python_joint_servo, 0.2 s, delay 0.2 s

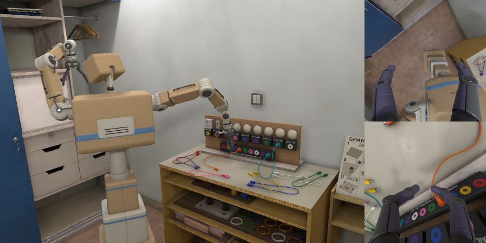R joints 55 124 -107 87 -37 14 68, -19 -737 111, 3 -15 -99, 99 -12 5, 24, tips 0 -20 146, 0 20 146. L joints 161 13 -147 66 78 115 13, 333 197 588, 15 -1 -99, 0 -100 0, 126, tips 0 75 146, 0 -74 147. Torso joints 585. Base. Camera -1657 93 741, 93 -28 -23, -30 -95 -5
right.servo_j([0.952, 2.165, -1.861, 1.522, -0.642, 0.251, 1.192])
right.gripper.move(0.024)
right.move_thumb(0.000, -0.020, 0.146)
right.move_index(0.000, 0.020, 0.146)
left.servo_j([2.814, 0.222, -2.572, 1.150, 1.370, 2.004, 0.220])
left.gripper.move(0.126)
left.move_thumb(0.000, 0.075, 0.146)
left.move_index(0.000, -0.074, 0.147)
torso.move(0.585)
base.move(0.000, 0.000, 0.000)

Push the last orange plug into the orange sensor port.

right.servo_j([1.055, 2.248, -1.872, 1.771, -0.865, 0.051, 1.923])
right.move_index(0.000, 0.020, 0.147)
